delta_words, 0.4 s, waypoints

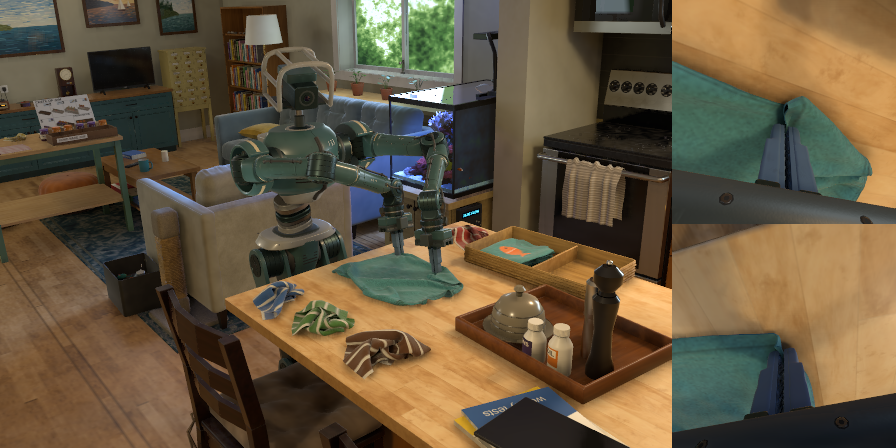R 169 828 2040, 9 97 -24, 82 7 57, 3. L 268 822 1875, 7 98 -20, 70 -19 -68, 2. Base. Camera 843, -2 33 94, 100 5 0

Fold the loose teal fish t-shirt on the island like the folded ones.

R up 9 tipaway 1 ccw 1 tipright 1 open 1 L left 6 up 13 near 2 ccw 2 close 1 B500500500
